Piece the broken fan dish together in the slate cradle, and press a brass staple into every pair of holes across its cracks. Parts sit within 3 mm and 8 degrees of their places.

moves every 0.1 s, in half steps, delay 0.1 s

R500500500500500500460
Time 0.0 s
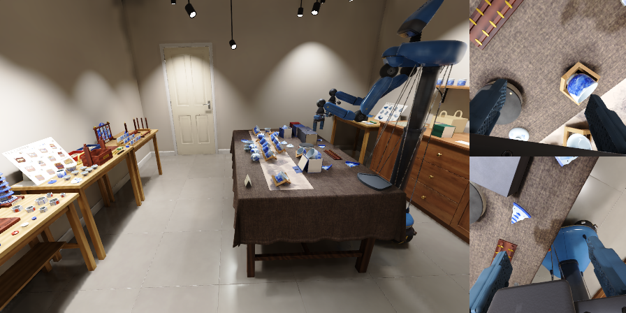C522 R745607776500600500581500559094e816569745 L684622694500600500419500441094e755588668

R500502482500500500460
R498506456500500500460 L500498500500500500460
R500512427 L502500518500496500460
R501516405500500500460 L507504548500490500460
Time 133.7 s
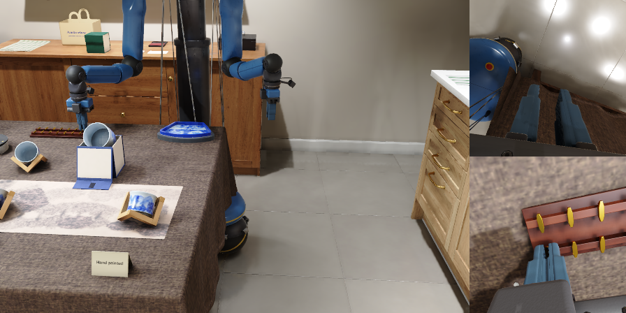C525 R344681702500600500400500508005e386631770 L541670705500600500513500401022e501632771

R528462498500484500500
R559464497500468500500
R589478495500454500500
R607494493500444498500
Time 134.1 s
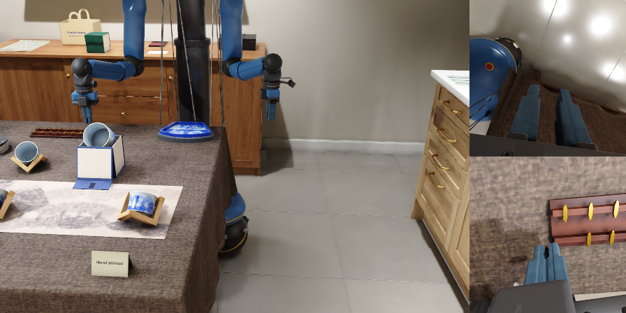C525 R353673701499600500400499491005e388631771 L541670705500600500513500401022e501632771

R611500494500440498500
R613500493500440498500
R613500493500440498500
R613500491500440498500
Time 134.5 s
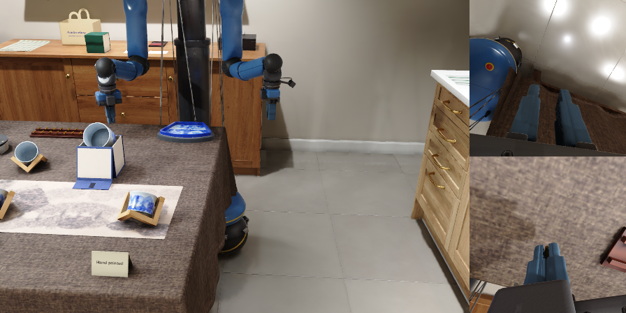C525 R381673699499600500417499444005e392631777 L541670705500600500513500401022e501632771

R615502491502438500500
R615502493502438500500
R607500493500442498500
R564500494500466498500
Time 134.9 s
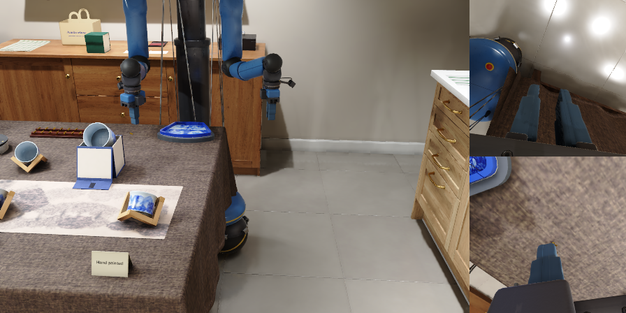C525 R403673698499600500447500415000e393631776 L541670705500600500513500401022e501632771

R520500498
R500500500
hold
R493506506500506500500
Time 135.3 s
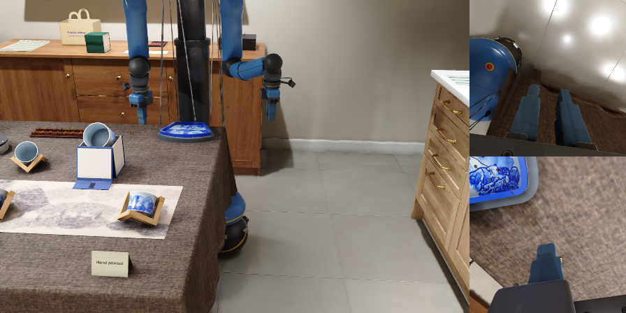C525 R408673697499600500455500411000e394631774 L541670705500600500513500401022e501632771

R475520518500518500500
R457532528500530500500
R449536530500534498500
R459532526500530498500
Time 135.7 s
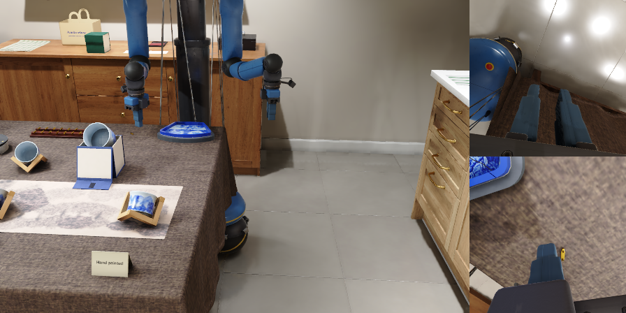C525 R400679702500600500439500421000e393632781 L541670705500600500513500401022e501632771

R479516515500516500500
hold
hold
hold
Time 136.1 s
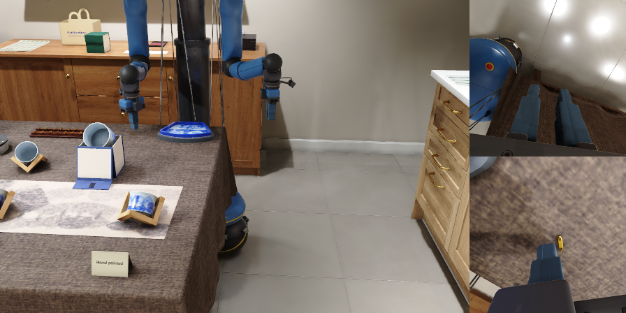C525 R398681704500600500433500426000e393632784 L541670705500600500513500401022e501632771

R500500500
hold
hold
hold
R500512500500498500500
